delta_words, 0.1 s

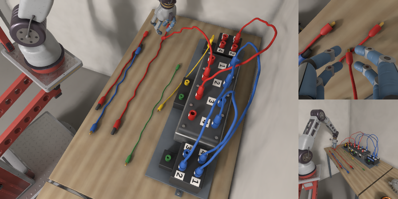R 68 777 893, -8 98 16, 88 -1 48, 25, tips 18 -20 147, 18 20 146, -18 19 147, -18 -20 147. Base. Camera 852, 0 85 53, 100 -1 0

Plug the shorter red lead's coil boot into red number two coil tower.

R right 3 down 8 near 2 ccw 2 close 6t500503499i500496499m500496499r500505499 B500500500
